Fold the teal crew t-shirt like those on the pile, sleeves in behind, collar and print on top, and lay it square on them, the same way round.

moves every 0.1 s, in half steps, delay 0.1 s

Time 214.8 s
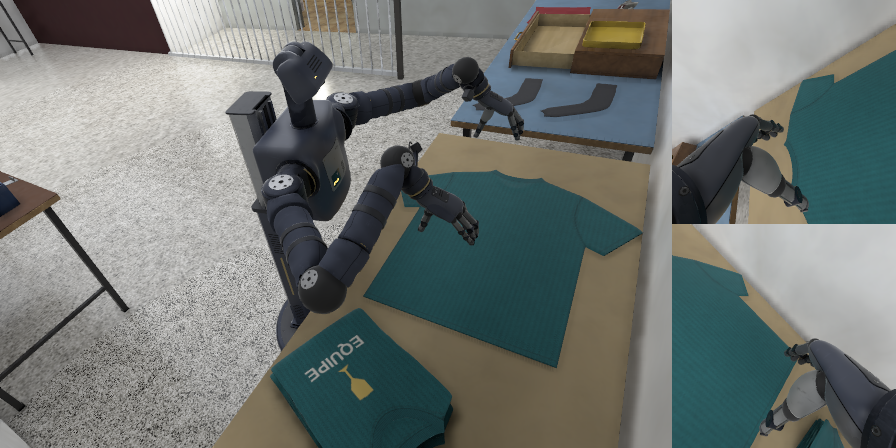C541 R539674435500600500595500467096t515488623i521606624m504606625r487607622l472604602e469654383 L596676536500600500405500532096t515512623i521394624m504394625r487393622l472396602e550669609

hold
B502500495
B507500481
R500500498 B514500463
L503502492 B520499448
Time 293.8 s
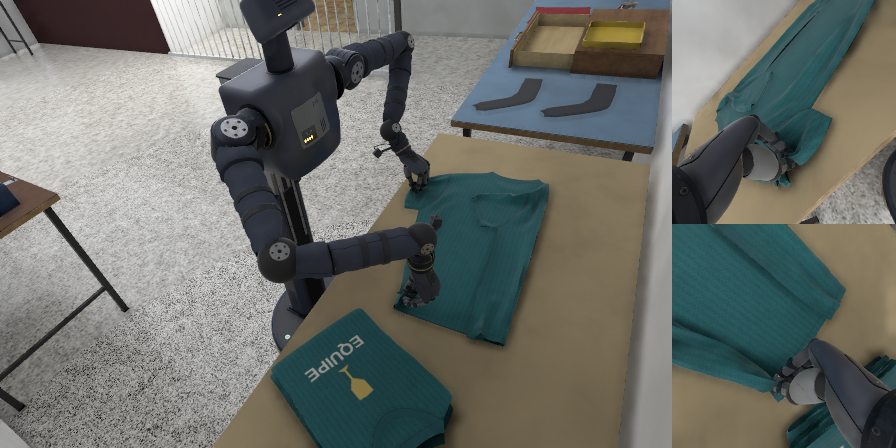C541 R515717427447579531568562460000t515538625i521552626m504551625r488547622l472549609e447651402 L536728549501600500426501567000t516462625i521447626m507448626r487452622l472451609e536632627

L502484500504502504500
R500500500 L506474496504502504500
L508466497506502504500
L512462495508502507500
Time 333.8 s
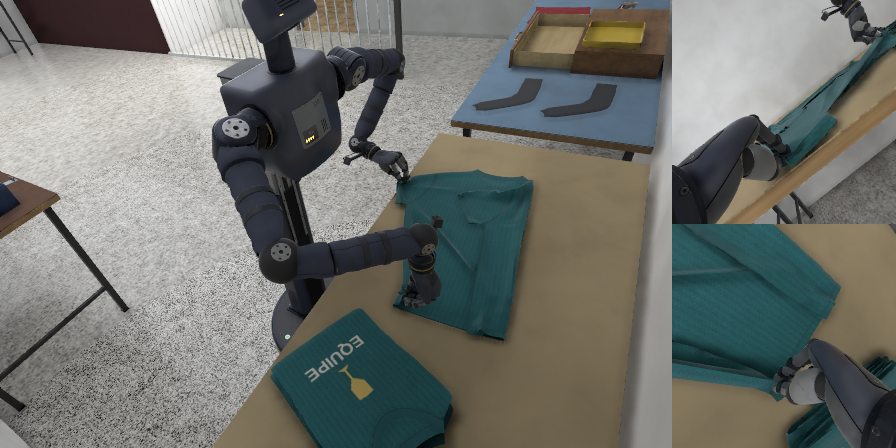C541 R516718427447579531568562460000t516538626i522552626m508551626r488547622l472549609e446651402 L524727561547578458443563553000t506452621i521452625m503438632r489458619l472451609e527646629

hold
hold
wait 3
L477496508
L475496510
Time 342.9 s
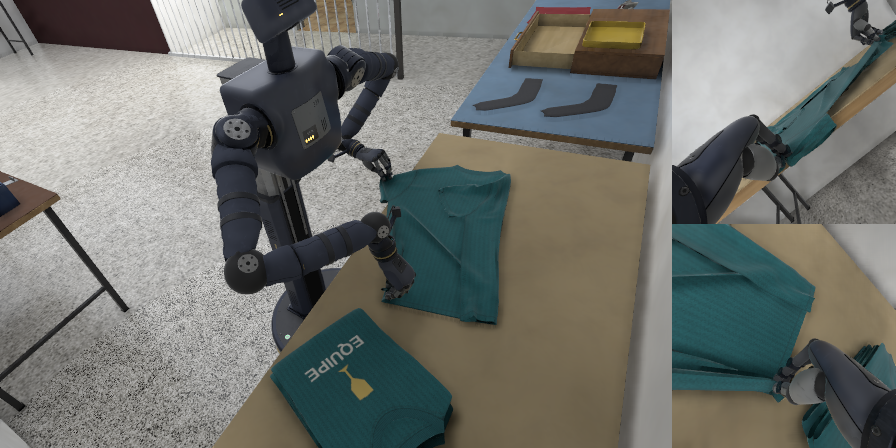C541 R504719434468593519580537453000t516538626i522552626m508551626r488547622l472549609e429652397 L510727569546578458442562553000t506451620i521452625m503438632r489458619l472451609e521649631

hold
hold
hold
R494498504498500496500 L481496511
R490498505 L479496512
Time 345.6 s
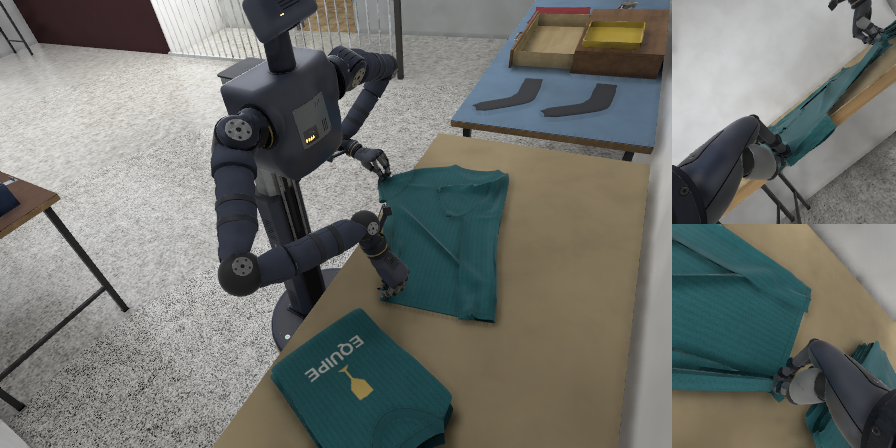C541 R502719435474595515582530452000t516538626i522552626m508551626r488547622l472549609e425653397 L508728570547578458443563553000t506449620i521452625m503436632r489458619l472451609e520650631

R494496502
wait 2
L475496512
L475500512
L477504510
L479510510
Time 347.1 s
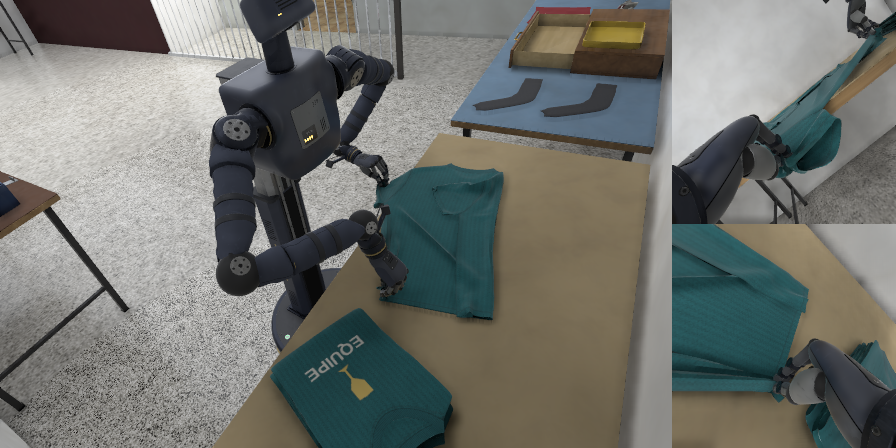C541 R501719436474595515583530452000t516538626i522552626m508551626r488547622l472549609e425653397 L506735571546578458442562553000t506449619i521453624m504440631r489458619l472451609e517655630

L504514496
L502510498
hold
L500500502
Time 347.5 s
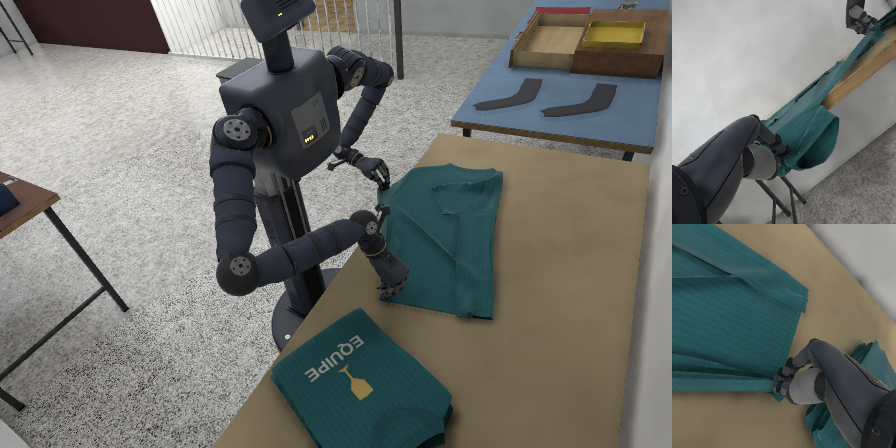C541 R501719436474595515582530452000t516538626i522552626m508551626r488547622l472549609e425653397 L507738570546579459442562553000t506449619i521453624m504440631r489458619l472451609e517657629

hold
hold
hold
L500494500
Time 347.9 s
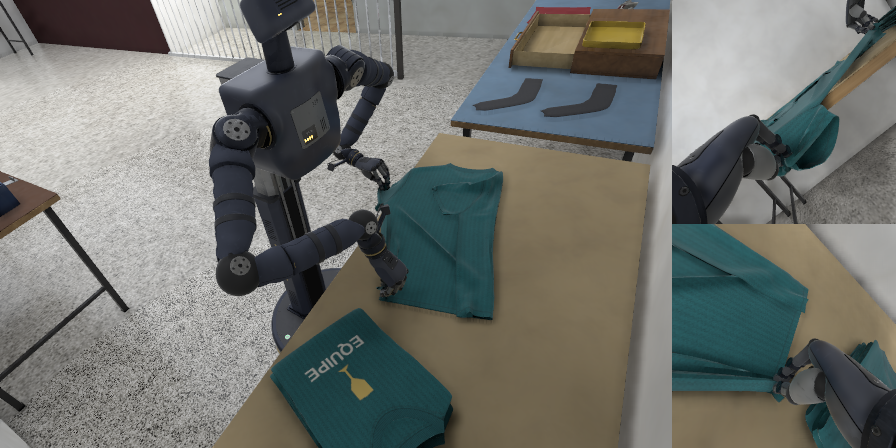C541 R501719436474595515582530452000t516538626i522552626m508551626r488547622l472549609e425653397 L508738570546579459442562553000t506449619i521453624m504440631r489458619l472451609e517657629

L500488500
L500482500
L500476500502502502500
L500470498504502504500
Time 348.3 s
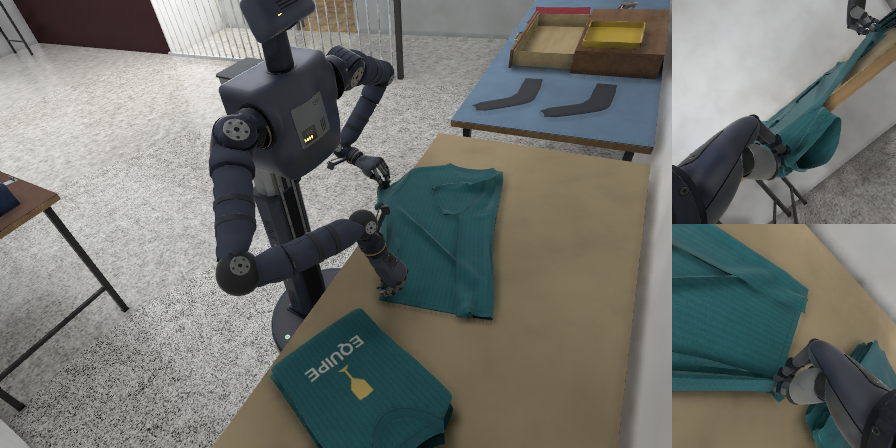C541 R501719436474595515582530452000t516538626i522552626m508551626r488547622l472549609e425653397 L508736570546579459442562553000t506449619i521453624m504440631r489458619l472451609e518655630

L500466498504502504500
L500466496504502504500
L502466494504502504500
L504466494504500504500
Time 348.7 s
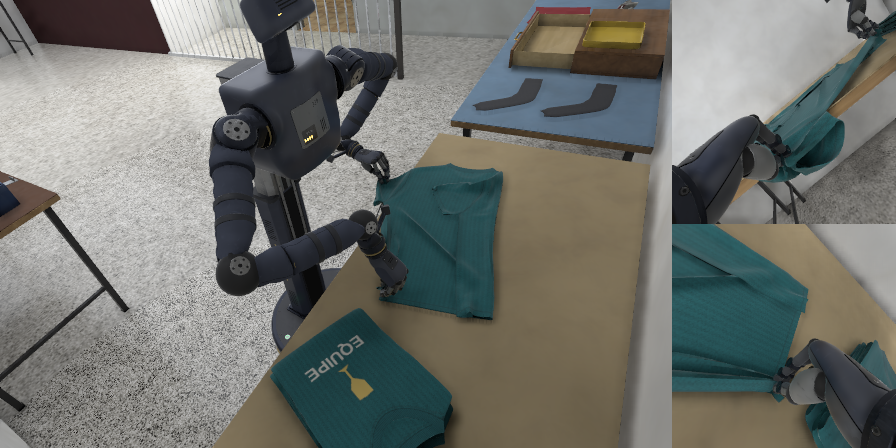C541 R501719436474595515582530452000t516538626i522552626m508551626r488547622l472549609e425653397 L508729570543581461441558556000t506449619i521454624m504440631r489458619l472451609e521649631

L504466494506500506500
L506468494507502509500
L509470493507502509500
L511470491507502509500
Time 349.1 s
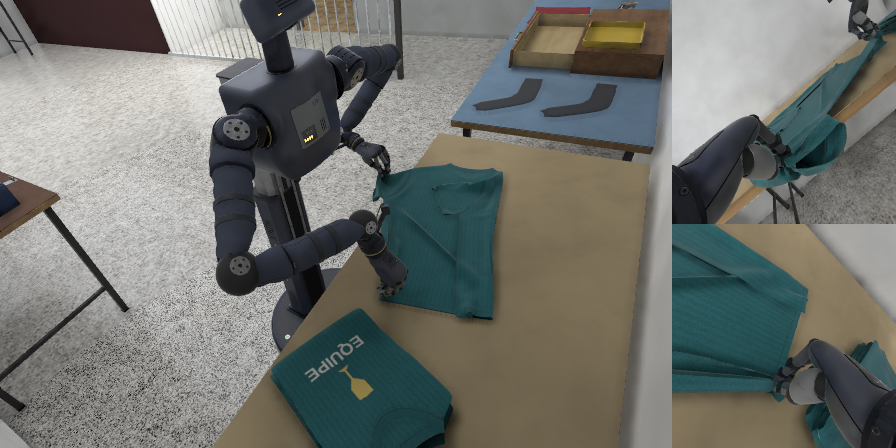C541 R501719436474595515582530452000t516538626i522552626m508551626r488547622l472549609e425653397 L508722569538585464438552559000t506449619i521454624m504440631r489458619l472451609e525641632

L511470489507500509500
L513472487509500511500
L515474487511502511500
L515478489509502509500
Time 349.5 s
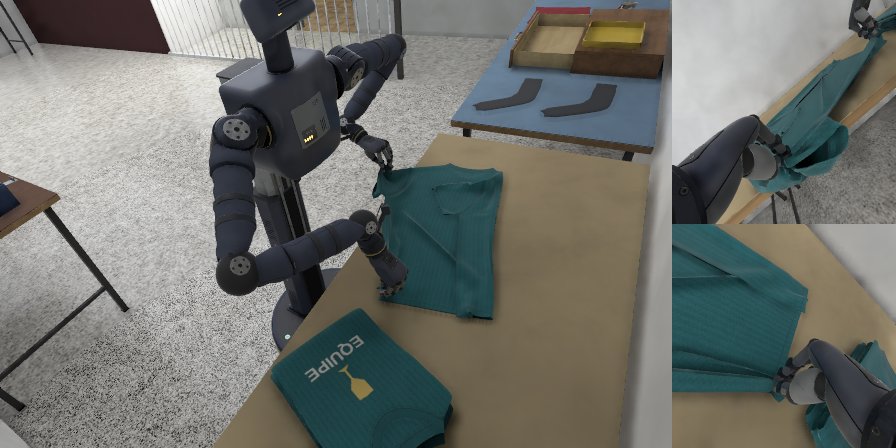C541 R501719436474595515582530452000t516538626i522552626m508551626r488547622l472549609e425653397 L511716566532590470435544562000t506448619i521454624m504440631r489458619l472451609e530633631

L511482491507500509500
L507486492506500506500
L506490496504500504500
hold
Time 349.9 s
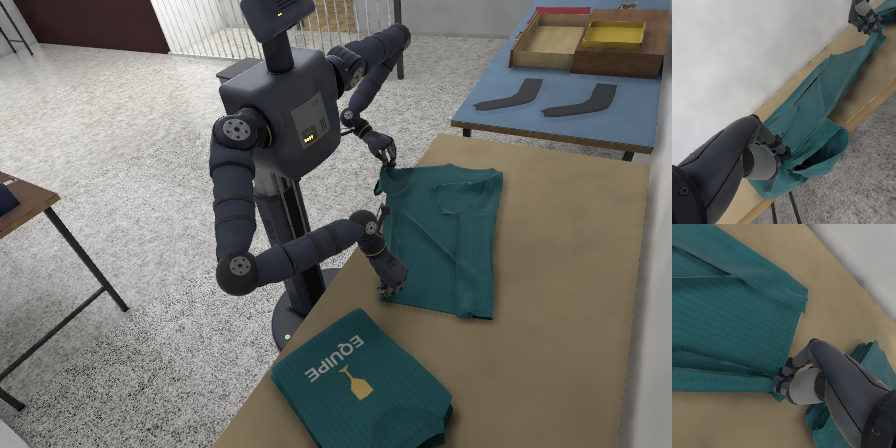C541 R501719436474595515582530452000t516538626i522552626m508551626r488547622l472549609e425653397 L513712564526593475433536565000t506448619i521456623m504440631r489458619l472451609e533626630

hold
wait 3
Li497519489
hold
R500502500
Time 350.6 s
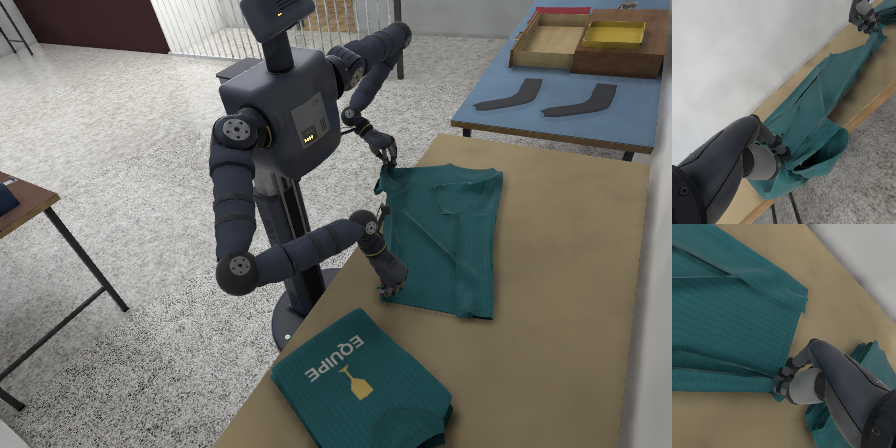C541 R501719436474595515582530452000t516538626i522552626m508551626r488547622l472549609e425653397 L513712564525594476433535565000t506448619i521457623m504440631r489458619l472451609e534624630

Re502490502 L500502500e498498502
Re502484504 Le494496502
Re500484504 Le494496502
Re500484506 Le492496501
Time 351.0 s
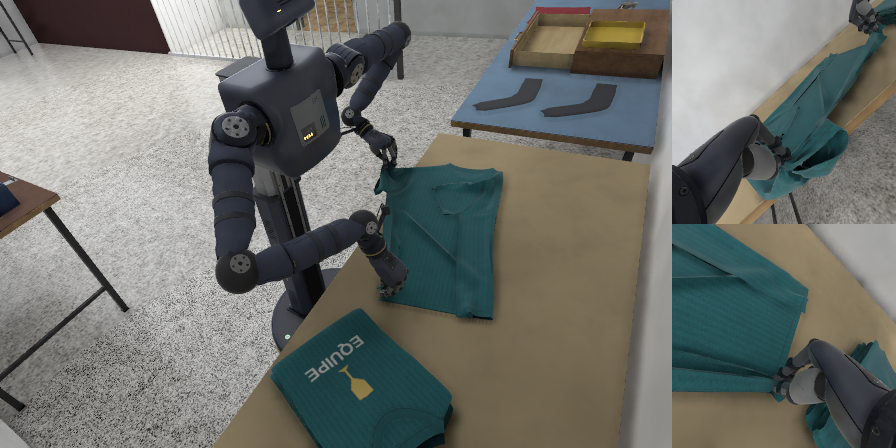C541 R501719436474595515582530452000t516538626i522552626m508551626r488547622l472549609e425651398 L514712564525594476433535565000t506448619i521458622m504440631r489458619l472451609e533624630

Re500480506 Le492492501
Re501478508 Le490492501
Re501478508 Le490492501
Re501476508 Le490490499
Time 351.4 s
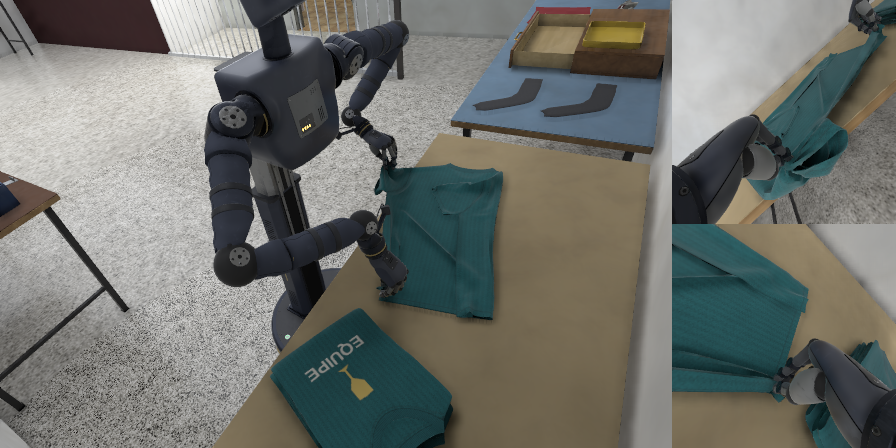C541 R501719436474595515582530452000t516538626i522552626m508551626r488547622l472549609e425647399 L513712564525594476433535565000t506448619i521458622m504440631r489458619l472451609e531623630

Re501476510 Le490490499
Re501476510 Le488488499
Re503476510 Le488488497
Re503474510 Le490488497
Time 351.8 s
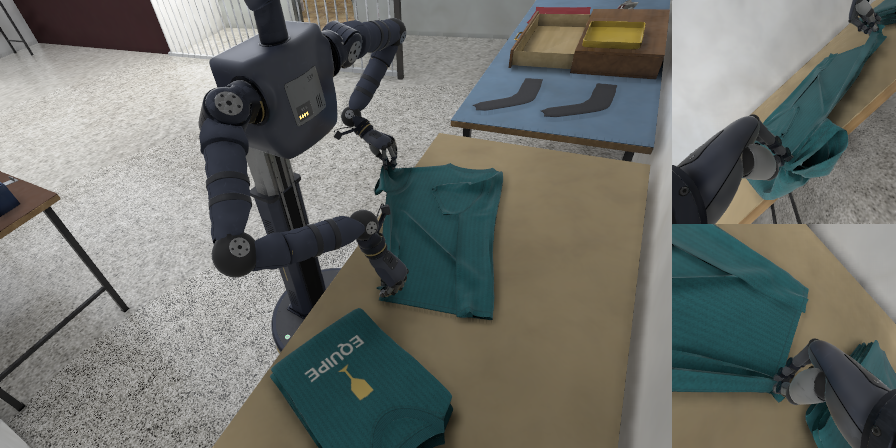C541 R501719436474595515582530452000t516538626i522552626m508551626r488547622l472549609e425642401 L513712564525594476433535565000t506448619i521458622m504440631r489458619l472451609e529621630

Re503476510 Le490488495
Re503478510 Le490488495
Re503482508 L500498500e492490497
Re504484506 Le494490498
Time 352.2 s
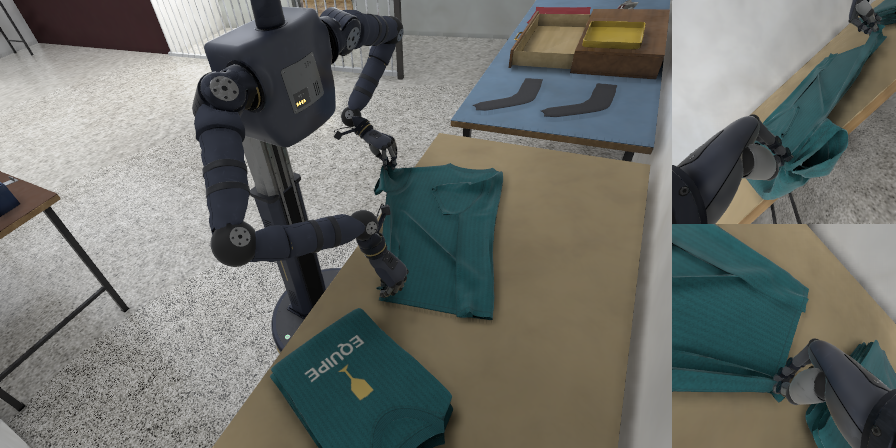C541 R501719436474595515582530452000t516538626i522552626m508551626r488547622l472549609e426636404 L513712564525594476433535565000t506448619i521458622m504440631r489458619l472451609e527619629

R498498500e502488506 Le494492498
Re500490504
L498498500
R500498500
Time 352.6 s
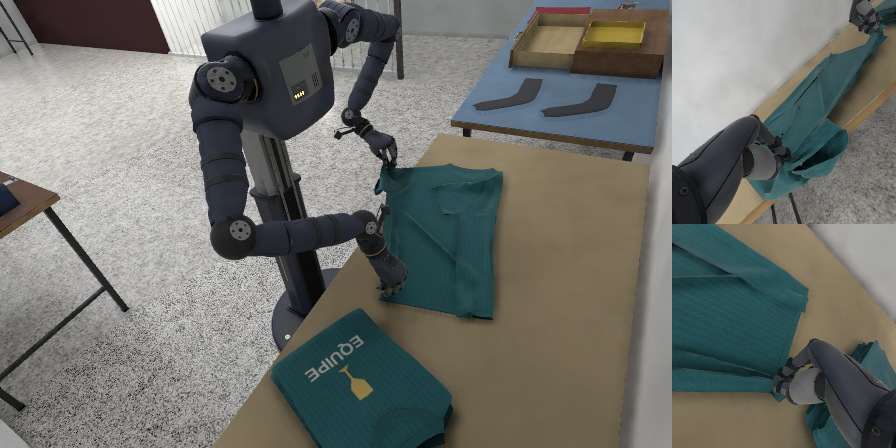C541 R501719436474595515582530452000t516538626i522552626m508551626r488547622l472549609e427633405 L513712564525594476433535565000t506448619i521459622m504440631r489458619l472451609e525617629

hold
hold
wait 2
L502496500502500502500
L504492498504500504500
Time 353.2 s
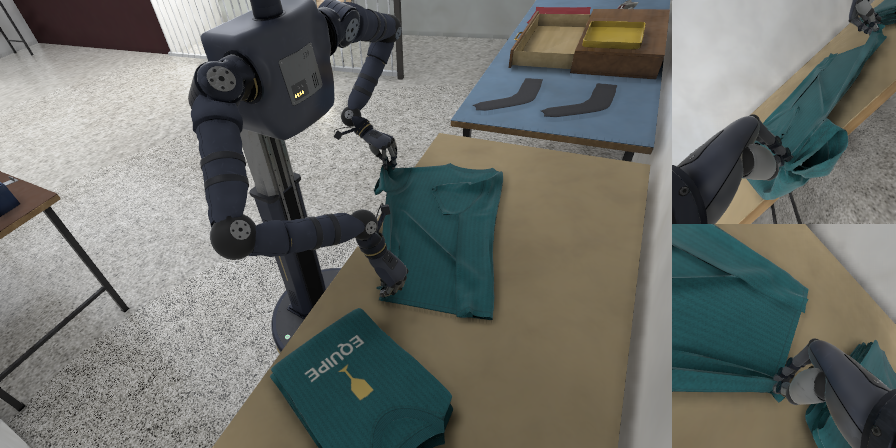C541 R501719436474595515582530452000t516538626i522552626m508551626r488547622l472549609e427633405 L513712564525594476433535565000t506448619i521459622m504440631r489458619l472451609e525617629

R502498502 L510488497506500504500
R502496502 L512484495508500507500
R502496502 L516478495509500509500
R502496502500498502500 L521474494509500511500
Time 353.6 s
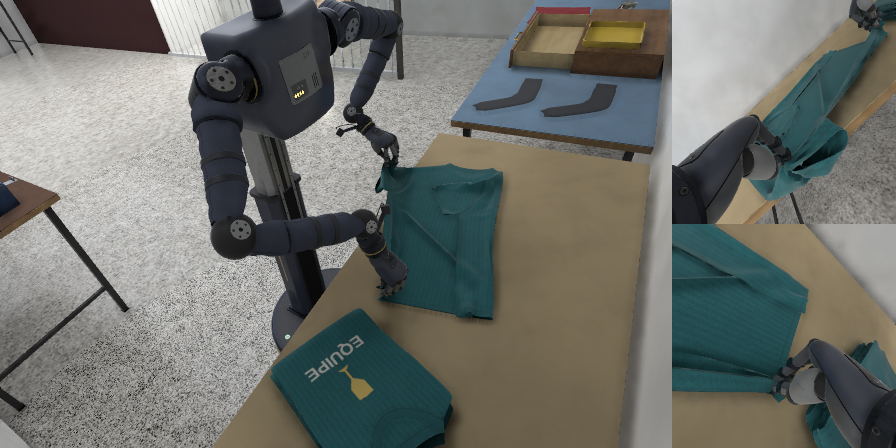C541 R501718436474595515582530452000t516538626i522552626m508551626r488547622l472549609e427633405 L515710564521596480431529566000t506448619i520459622m504440631r489458619l472451609e527613629

R504496502502498502500 L525472492511498513500
R504494502502498502500 L529470492515498515500
R506494502502498504500 L533470490515498515500
R506494502502498504500 L535470489515498515500
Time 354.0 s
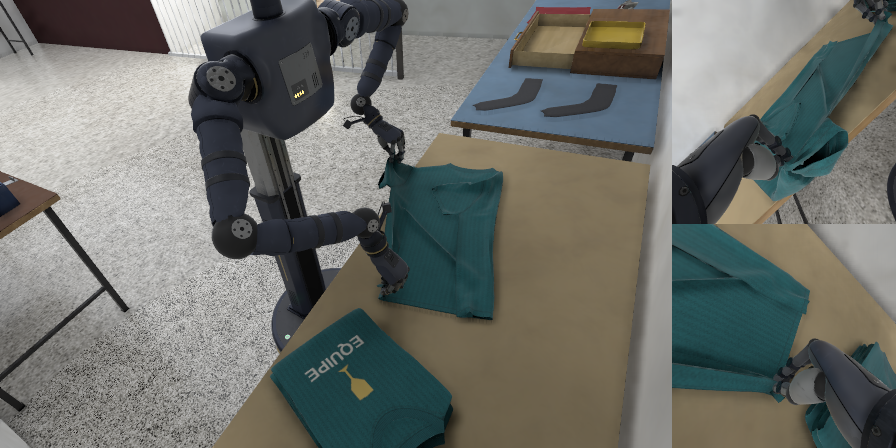C541 R502718436473595515583531453000t516538626i522552626m508551626r488547622l472549609e428633405 L520704563512599489428517568000t506448619i520459622m504440631r489458619l472451609e532604629

R506494502504500504500 L537472487515496517500
R506496502504498506500 L537476487515496517500
R506496500504498506500 L539478487515496517500
R508496499503498508500 L543478485515496517500
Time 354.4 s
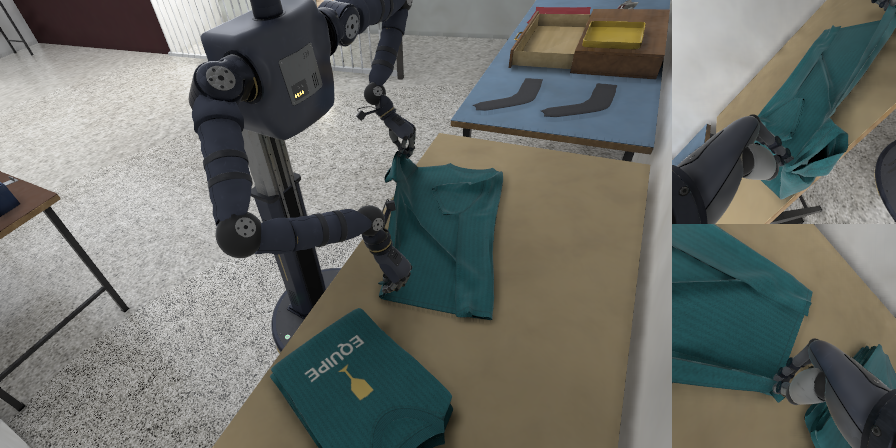C541 R503716437469594517582535455000t516538626i522552626m508551626r488547622l472549609e431633405 L527699560500600500426500567000t506448619i520460621m504440631r489458619l472451609e536594628

R512494499505498510500 L545478485515496517500
R512496501505496510500 L543482485513496515500i498514491
R512498499505496510500 L543488485513494515500
R512498499505498510500 L543492485513494515500t514472482
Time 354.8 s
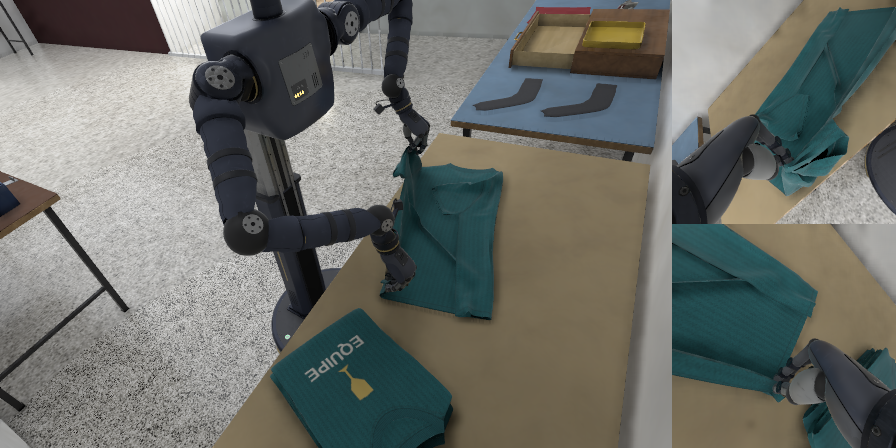C541 R505716437462591520580543458000t516538626i522552626m508551626r488547622l472549609e435632405 L536694558488599511425484564000t506448619i520462621m504440631r489458619l472451609e537589628

R512498497505498510500 L543498487511494515500
R512500499505496508500 L543504487511494513500
R512502497505496508500 L541508485509494513500
R512502497503496510500 L541512485509494513500
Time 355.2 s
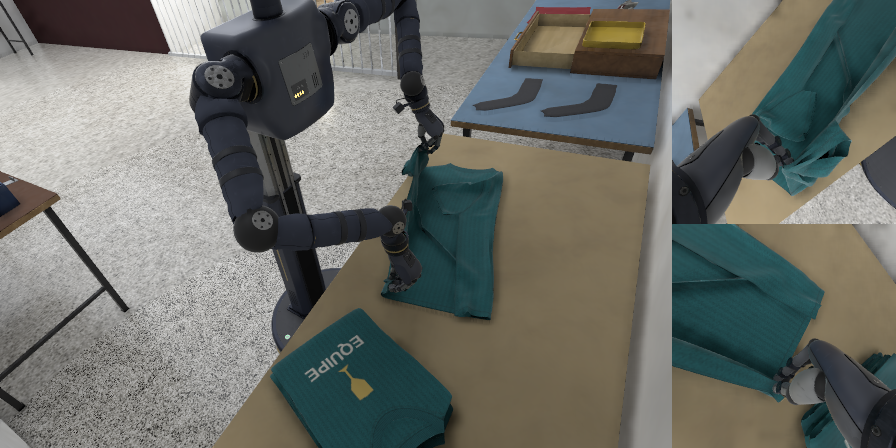C541 R507715437455587522578550461000t516538626i521552626m508551626r488547622l472549609e440631406 L545694555477596518424471559000t506448619i520463620m504440631r489458619l472451609e538593626

R512502497503496510500 L543514485509494511500
R512502497505496510500 L541516485509494511500
R512502497505496510500 L539518487507494511500
R512502497503498508500 L537518489507494511500
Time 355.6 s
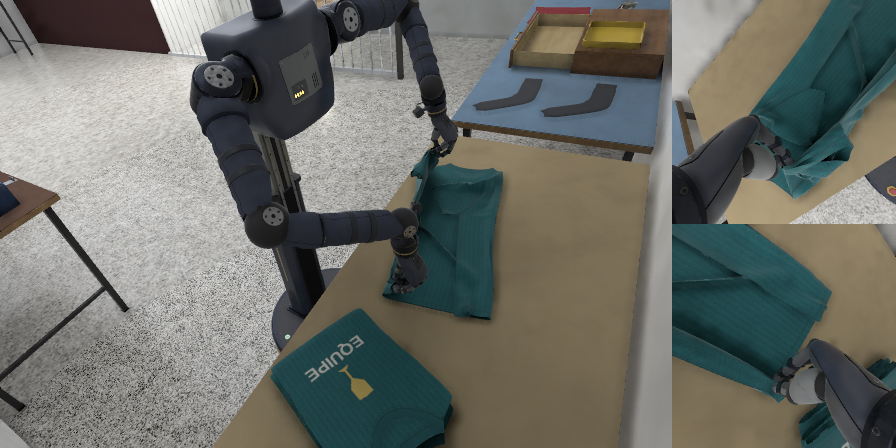C541 R509716436448582524574557465000t516538626i521552626m508551626r488547622l472549609e445632408 L554696552468592523425460553000t506447619i520463620m504440631r489458619l472451609e540602623

R512504497503498508500 L535520489507494509500
R512504497503496508500 L533522488505494508500
R510506499503496508500 L531524488505496508500
R510506499504498506500 L529526490506496506500
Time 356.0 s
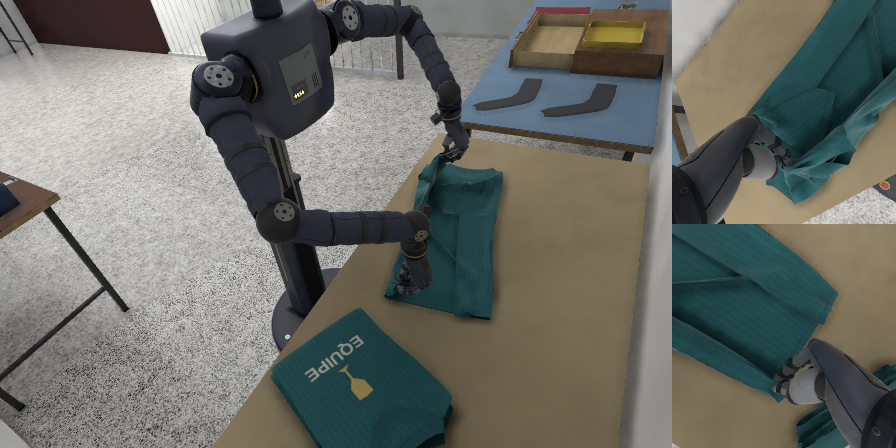C541 R512716436442578525571563469000t516538626i521552626m508551626r488547622l472549609e450632411 L561701549460588526426452547000t506447619i520463620m504440631r489458619l472451609e542611618

R508506499502498504500 L523526492504496504500
R506506498502498504500 L519522493502496504500e508518479
R504506498502498504500 L514518495502498504500e507514481
R504504498 L512514495502498502500e505512484
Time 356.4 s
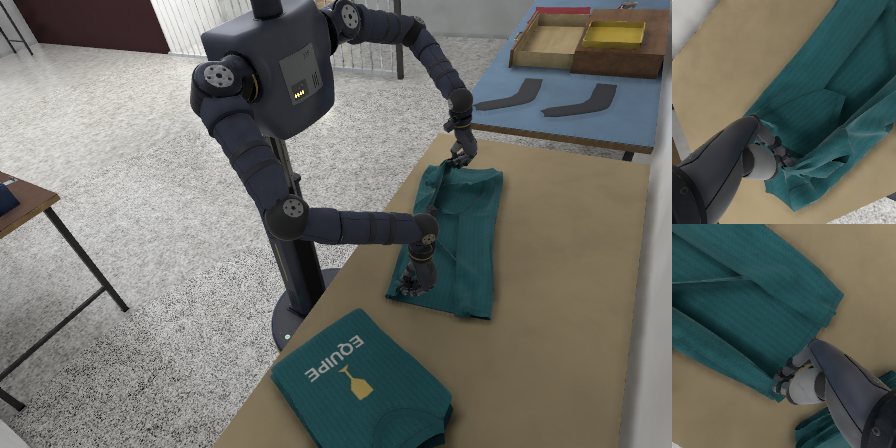C541 R514718435439575526569567471000t516538626i521552626m508551626r488547622l472549609e454632414 L566706547455585527427447544000t506447619i520463620m504440631r489458619l472451609e544617613

R502504498500500502500 L508512499
R500502498500500502500 L506508498502498500500
hold
L500500500500500500500
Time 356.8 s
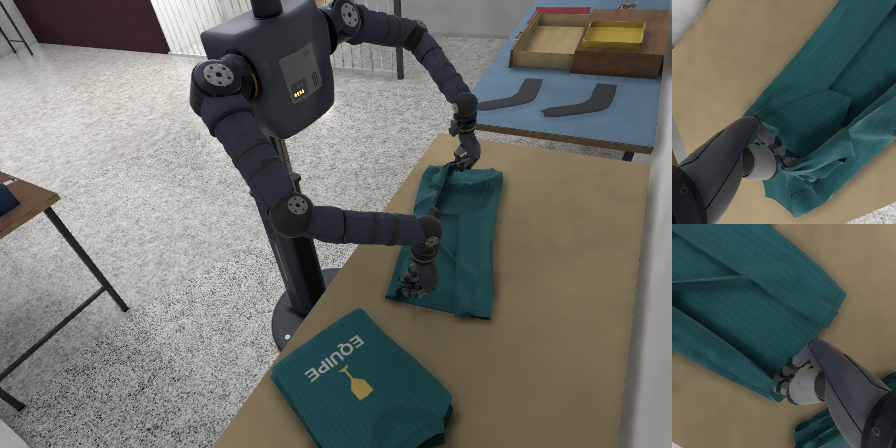C541 R514718435437573526568568472000t516538626i521552626m508551626r488547622l472549609e456632415 L568709546453584528428445542000t506447619i520463620m504440631r489458619l472451609e545619610

hold
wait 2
R502500500
R504502498
hold
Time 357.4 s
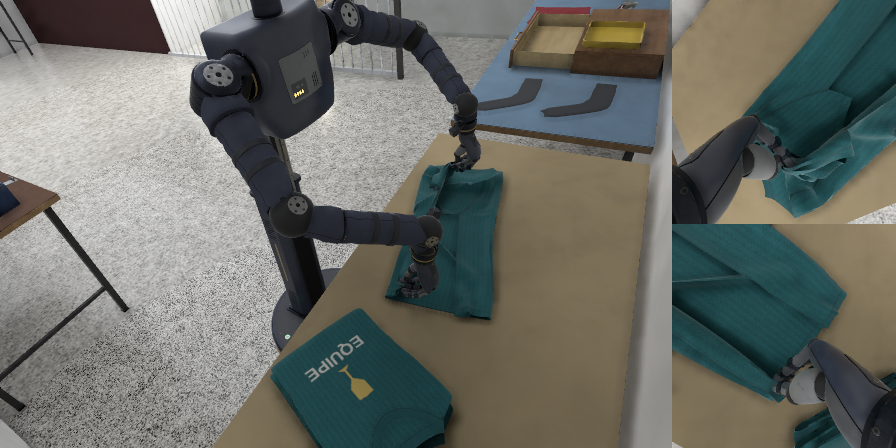C541 R514718435437573525568568472000t516538626i521552626m508551626r488547622l472549609e456632415 L568709546453584528428445542000t506447619i520463620m504440631r489458619l472451609e545620610

hold
hold
R498500498 L500500498
R498500496 L498500494
R496500494 L497502488
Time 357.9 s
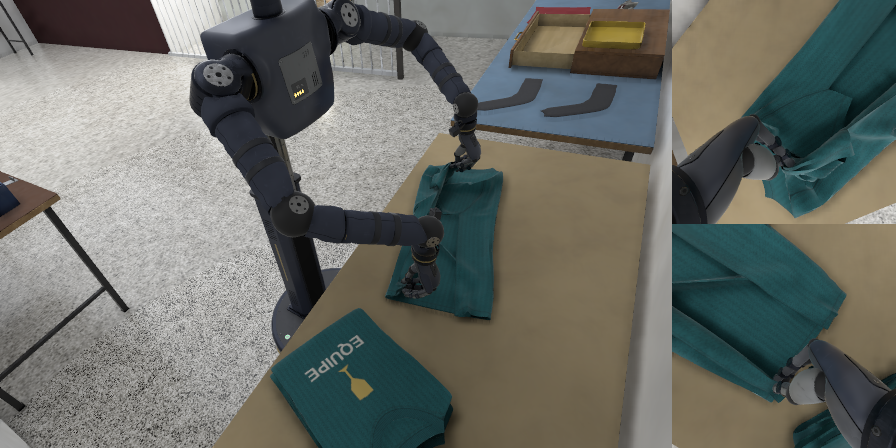C541 R515719435437573525568568472000t516538626i521552626m508551626r488547622l472549609e457632416 L568709546453584528428445542000t506447619i520463620m504440631r489458619l472451609e545620610

R497500490 L495504484500500502500
R497500488 L495506482502500502500
R497500488 L497506482
R495502488502500500500 L497506484
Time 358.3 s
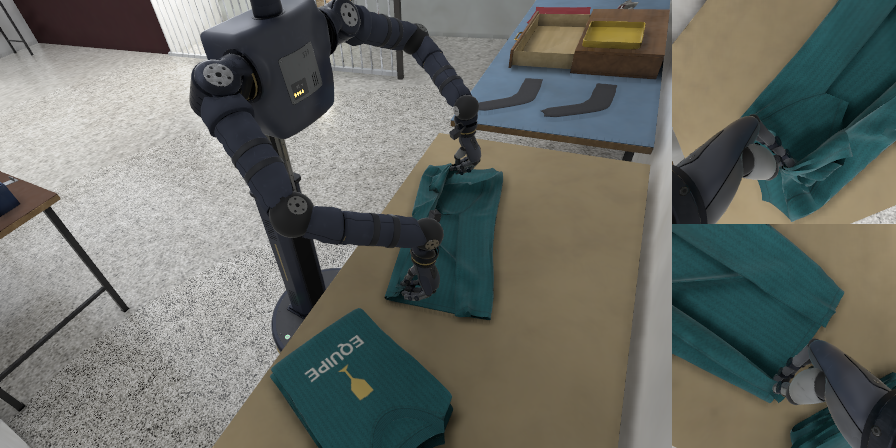C541 R514719433437573525568568472000t516538626i521552626m508551626r488547622l472549609e456632415 L568710543452583528428445542000t506447619i520464620m504440631r489458619l472451609e545622608

R495502488 L499508484
R495502488 L503510486500500502500
R497502488 L503510488
R497504490500500502500 L505512490
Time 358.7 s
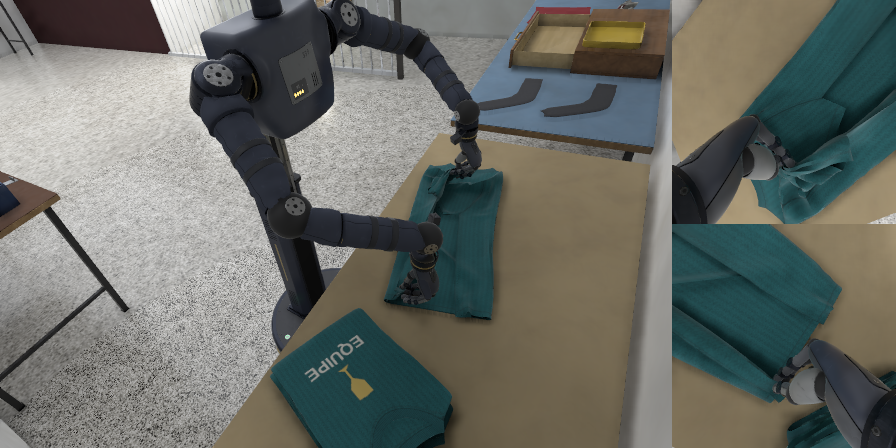C541 R513719430437573526568568473000t516538626i521552626m508551626r488547622l472549609e455632414 L568712540452583529429444542000t506447619i520464620m504440631r489458619l472451609e546625605

R499504490 L505514490502500500500
R499506492 L505514488
R499508490 L505516490
R499508492500498502500 L505516492
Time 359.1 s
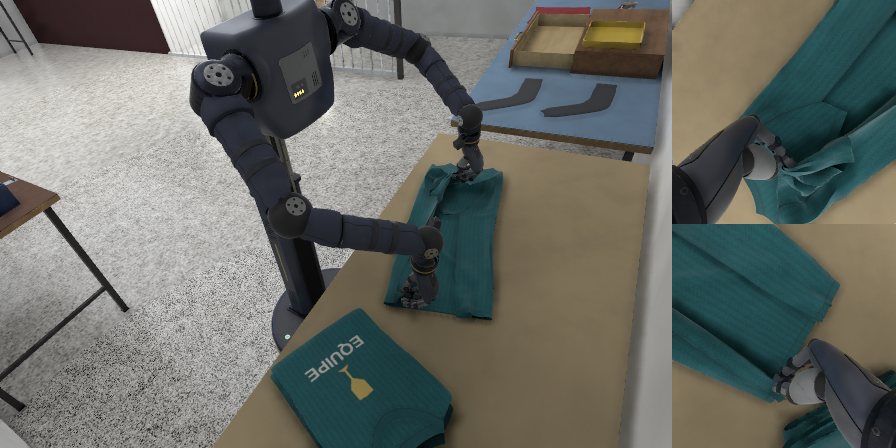C541 R513720428436573526567569473000t516538626i521552626m508551626r488547622l472549609e455632415 L569714538451582529429443541000t506447619i520464619m504440631r489458619l472451609e546627602

R498508494 L506514494500500502500
R500506496 L504510496
R500504498502500500500 L502506498
L502504500
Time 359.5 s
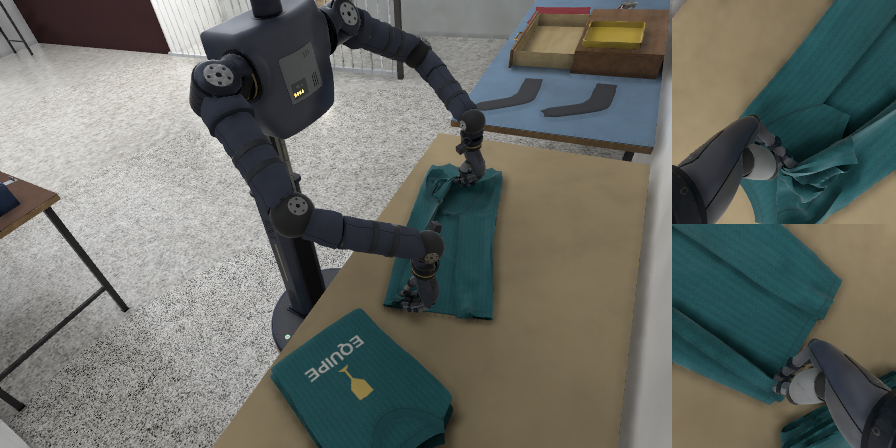C541 R513722427435572526567569473000t516538626i521552626m508551626r488547622l472549609e456633416 L570717536450582529430442541000t506447619i520464619m504440631r489458619l472451609e546630599

hold
hold
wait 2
R502500498 L500500500
R504500498 L502502498
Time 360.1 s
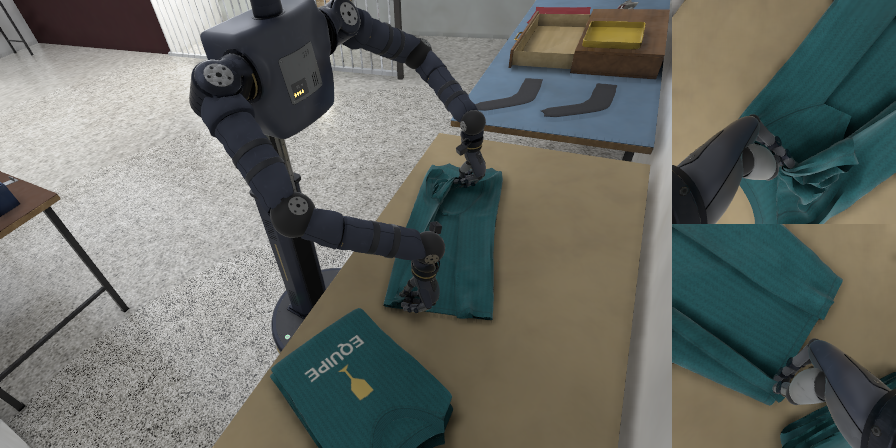C541 R513722427435572526567570474000t516538626i521552626m508551626r488547622l472549609e456633416 L570718536450582529429442541000t506447619i520464619m504440631r489458619l472451609e546630599

R506502498 L502504498
R506502498 L502506498
R506502498 L502506498
R504500498 L502504498
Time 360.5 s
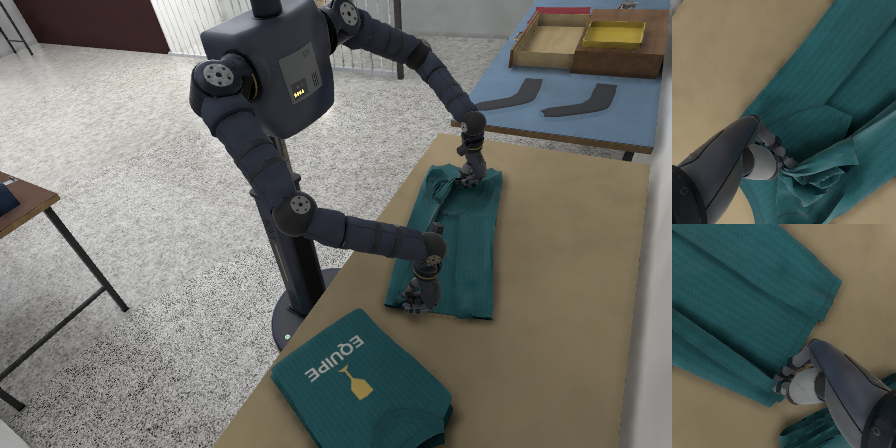C541 R514722426435572526567570474000t516538626i521552626m508551626r488547622l472549609e457633417 L570719536450582529429442541000t506447619i520464619m504440631r489458619l472451609e546630598

R502500498
hold
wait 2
Rt506547472i497474486 Lt514473483i499510493m502525487
Rt503534482i498484492m497494495r499506501l499506501 Lt512486493i500499500m501516491r498492502l498494501
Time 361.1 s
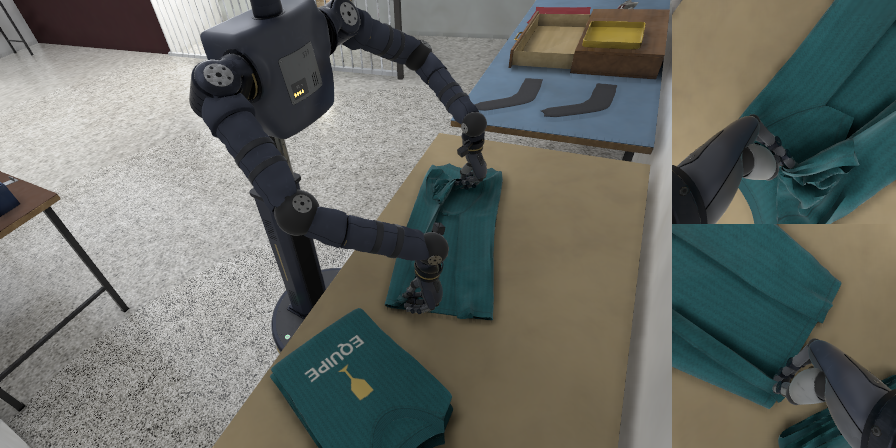C541 R515722426436572526567570474000t516538626i521552626m508551626r488547622l472549609e458633417 L571719536450582529429442541000t506447619i520464619m504440631r489458619l472451609e546631598

Rt500506496i499504499m497508499r499515501l498514501 Lt508513504i502477507m500496497r498479503l498483501
Rt499484500i500518500m498516500r500523500l500521500 Lt505531505i502466507m502487496r498468503l500475500
Rt500480500i499519500m498519500r500517500l501520499 Lt504537506i501465506m501486497r500478501l501481500
Rt500479500i500518499m499515500r501509499l502512499 Lt512542506i501468504m501487497r501490499l501490499
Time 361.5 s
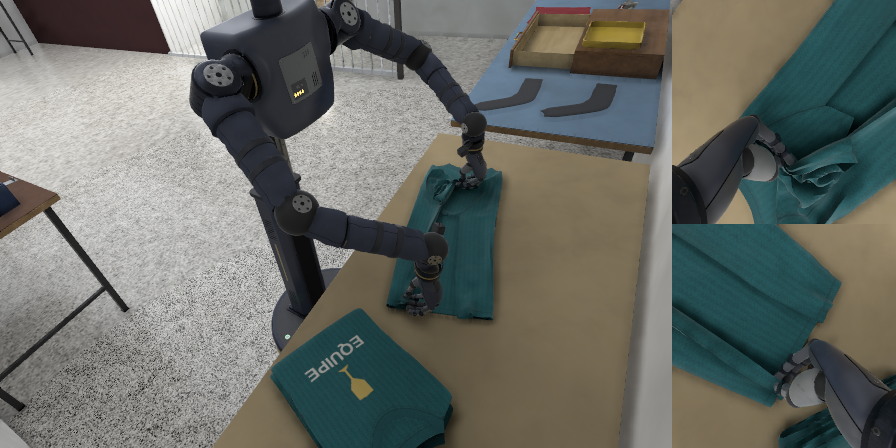C541 R515722426435572526567570474001t515540624i521555626m505556625r487557623l470558610e458633417 L571719536450582529429442541000t507447618i520459620m503437629r487444622l470441611e546631598

Rt500492499i500507499m499507500r500505499l501506499 Lt508519502i500482500m500495498r501495499l502494499
Rt500499500i500501500m500501500 Lt504503500i500488499m500499498l501496499
Lt499495500i500494500
Ri500499500r500501500 Li500502500m500501500
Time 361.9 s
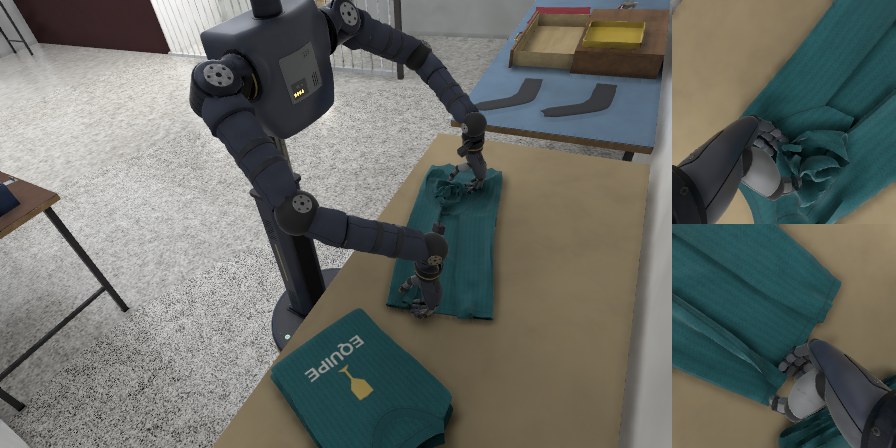C541 R515722426435572526567570474038t515520624i521573625m504573625r487572621l472575609e458633417 L571719536450582529429442541050t517487624i521421625m504424625r488426622l472423609e546631598

Li500505500
Li500505500
hold
hold
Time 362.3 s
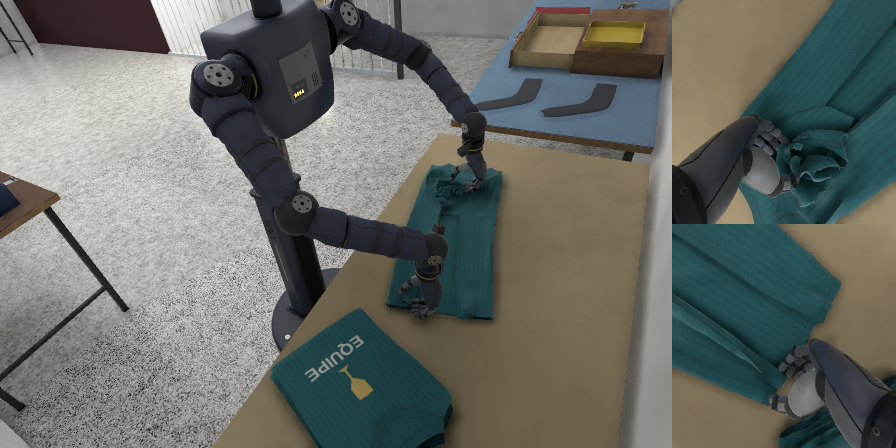C541 R515722426435572526567570474037t515521625i521572625m504572625r487573621l472575609e458633417 L571719536450582529429442541043t515482624i521423625m504425625r488424622l472422609e546631598

hold
L500498498
R502498500 L502498498
R504498498 L504498498
R506496498 L504496498
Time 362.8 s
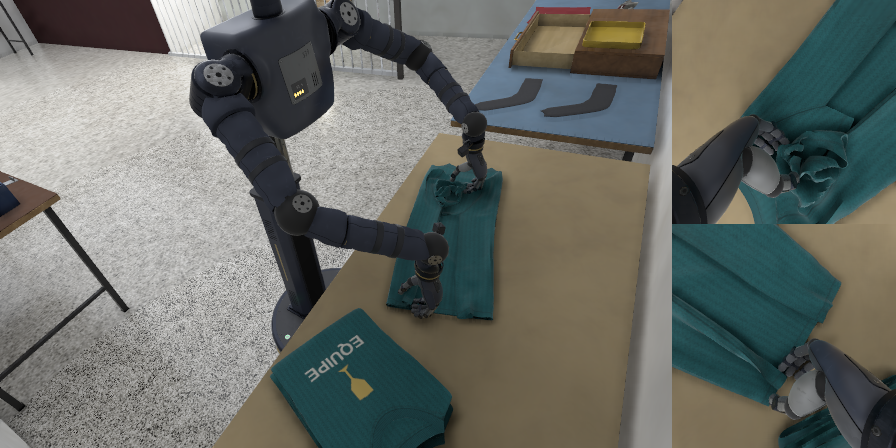C541 R515722426435572526567570474037t515521625i521572625m504572625r487573621l472575609e458633418 L571719536450582529429442541042t515482624i521424625m504425625r488424622l472422609e546631598

R506496498 L504494496
R504496498 L504494496
R504496498 L506496498
R504496496 L506496498
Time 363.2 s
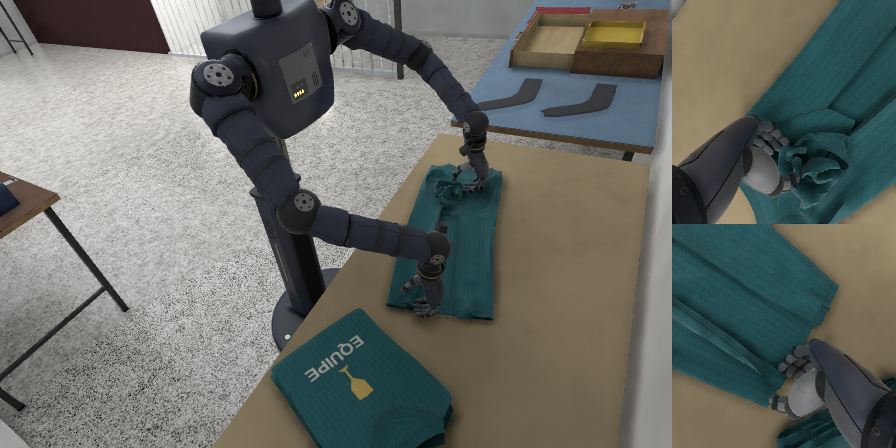C541 R516721426435572526567570474037t515521625i521572625m504572625r487573621l472575609e459633418 L572718535450582529429442541042t515482624i521424625m504425625r488424622l472422609e547631597

R506496496 L504496498
L504496498
R504498500 L504496498
R502498500
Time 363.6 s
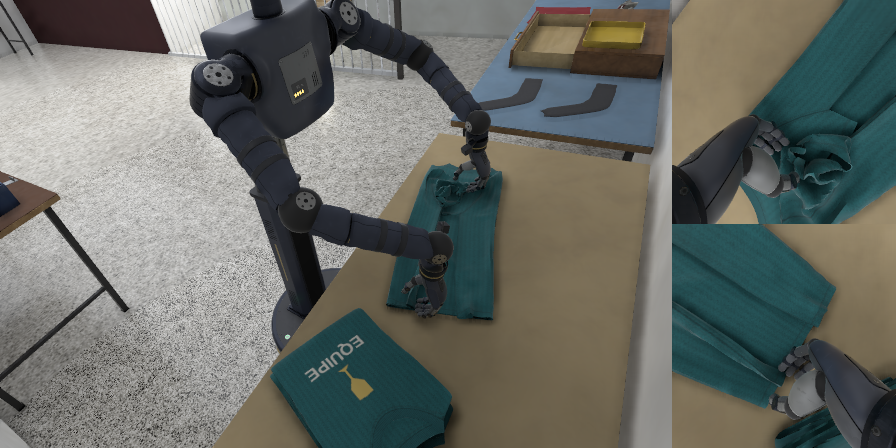C541 R517721425435572526567570474037t515521625i521572625m504572625r487573621l472575609e460633418 L573717535450582529429442541042t515482624i521424625m504425625r488424622l472422609e547631597

R502498500
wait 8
L500498500
R500498498 L500496500500500498500
R500496498498500498500 L498492498498498496500
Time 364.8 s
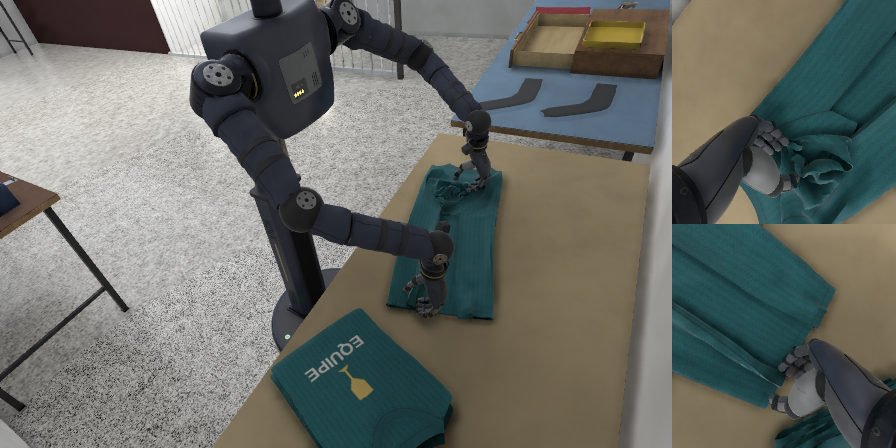C541 R517721425435572526567570474037t515521625i521572625m504572625r487573621l472575609e461632419 L573717535450582529429442541042t515482624i521424625m504425625r488424622l472422609e547630596

R502492498498502496500e493490485 L494488500497498492500
R502488498496500494500 L490484501495498490500
R502484494497500492500 L486482501493496487500
R502484494497500492500 L482484501491494487500
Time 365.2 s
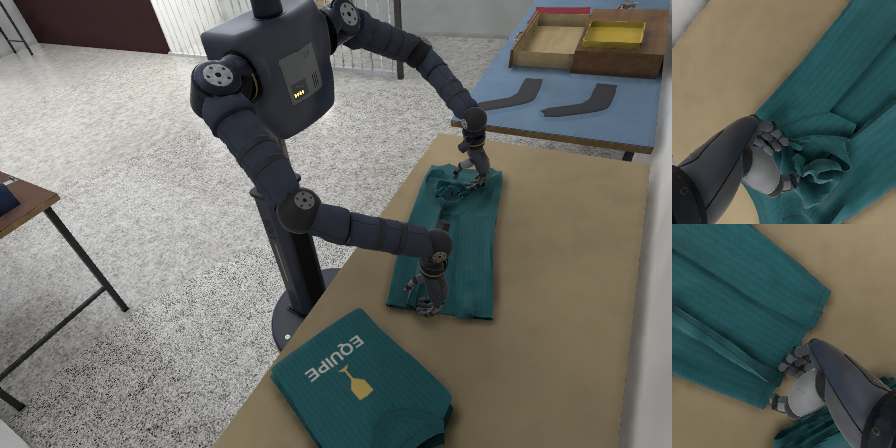C541 R518719424438574525569567472037t515521625i521572625m504572625r487573621l472575609e459631416 L573715534455585527426447542042t515482624i521424625m504425625r488424622l472422609e546629600

R503482492497500490500 L478488502493494485500
R504482494495500488500 L472492504493494485500
R504482494495500488500 L465496505493492487500
R502484494495500488500 L463496507493492487500
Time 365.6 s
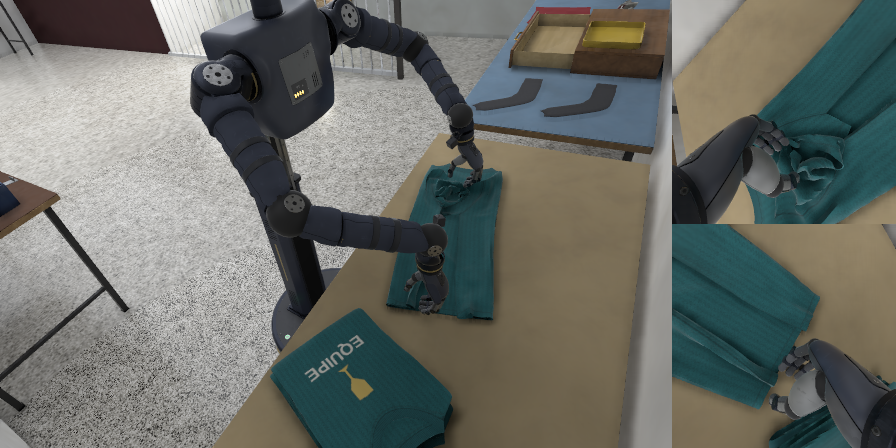C541 R519716423444579523574561470037t515521625i521572625m504572625r487573621l472575609e455629412 L568712535463591520419458541042t515482624i521424625m504425625r488424622l472422609e544626606

R503486492495500488500 L461498509493492487500
R502486494495500488500 L459498511493492487500
R502486494495500488500 L459498511495494490500
R501486492495500486500 L459498511497496492500
